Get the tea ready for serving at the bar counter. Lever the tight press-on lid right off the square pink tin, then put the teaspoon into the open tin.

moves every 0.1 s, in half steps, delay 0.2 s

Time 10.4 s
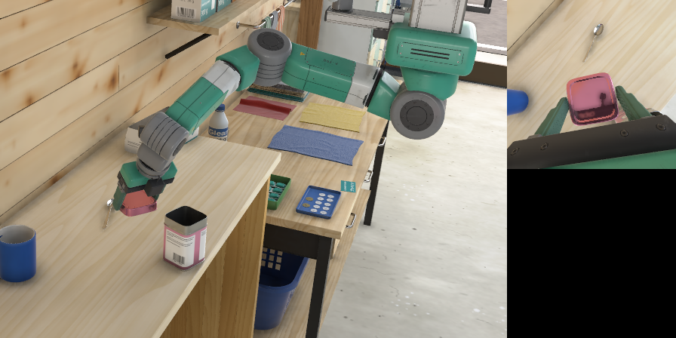C525 R449700617472587541582499557081e516625659

R470586506500516503500
R479566503500512503500
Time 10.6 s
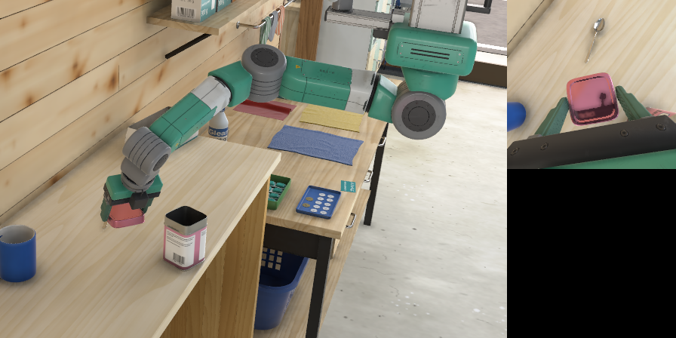C525 R444709617476587543587499550081e515633653

R487548501
R494534500500502500500
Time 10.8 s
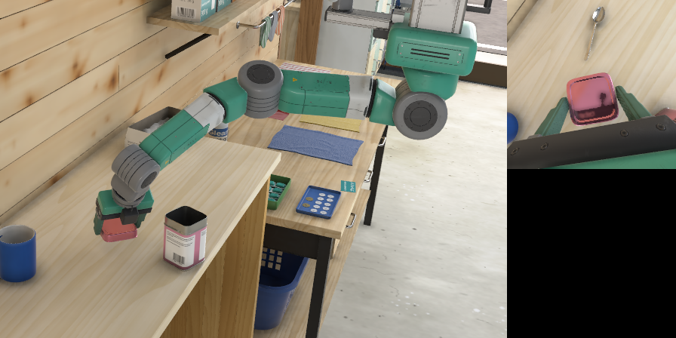C525 R441719618478587545590500544081e514640648

R500526500
hold
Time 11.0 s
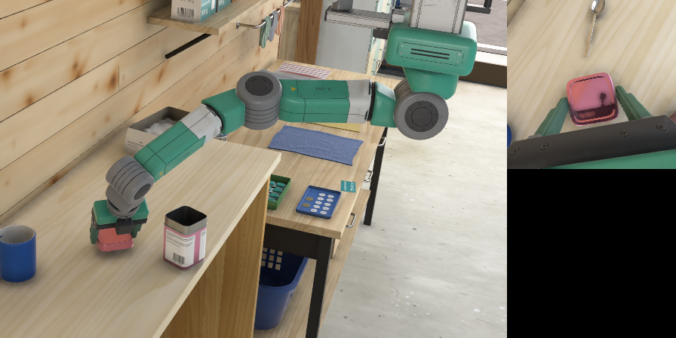C525 R439724618479587546591500542081e514644644

R500504500
hold
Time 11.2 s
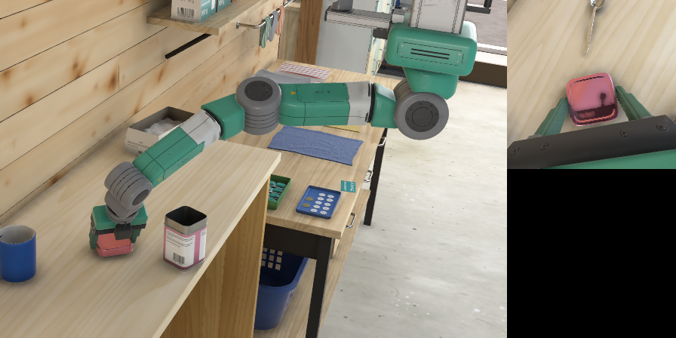C525 R439727618480587546591500541081e514646643

hold
R500500500500500500521
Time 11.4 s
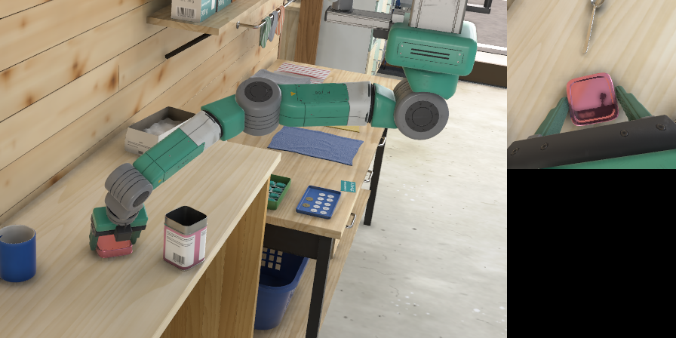C525 R439727618479587546591500541081e515647643

hold
hold
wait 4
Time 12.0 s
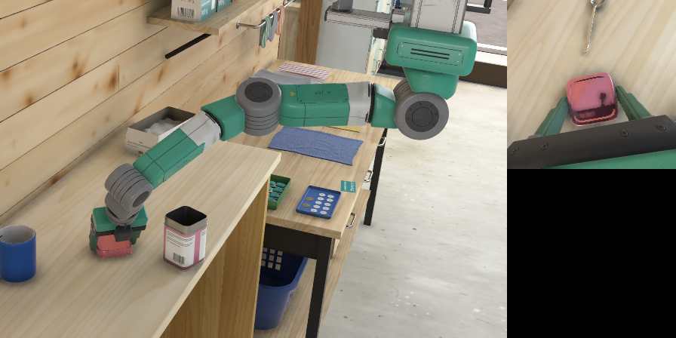C525 R439727618479587545591500542081e515647643

hold
hold
